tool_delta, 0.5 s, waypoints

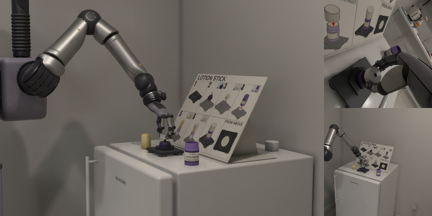R 10 255 1649, 1 100 0, 63 0 -78, 29, tips 12 18 104, 21 59 106, 5 59 105, -9 36 47. Base. Camera 320, 0 10 100, 100 0 0

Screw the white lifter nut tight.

R500498502500499613485t501513497i498494498m500496498r500500500 B500500500
